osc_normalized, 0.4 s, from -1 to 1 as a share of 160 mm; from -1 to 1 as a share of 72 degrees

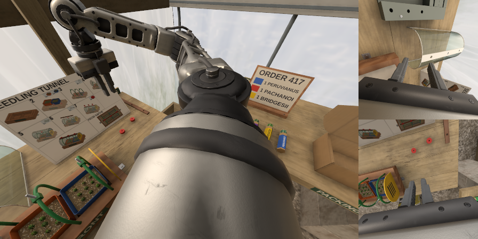R 399 -368 289, 0 0 -100, -36 -93 0, 14. L 593 124 183, 47 -33 -82, 67 -47 57, 46. Base. Head -75 47. Camera 61 -77 532, 18 -66 -73, -97 -26 0

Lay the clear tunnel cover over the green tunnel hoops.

[-0.001, -0.011, 0.004, 0.000, 0.000, 0.000, 0.74, 0.206, -0.254, -0.116, -0.043, -0.068, 0.080, 0.16, 0.000, 0.000, 0.000, 0.000, 0.000]
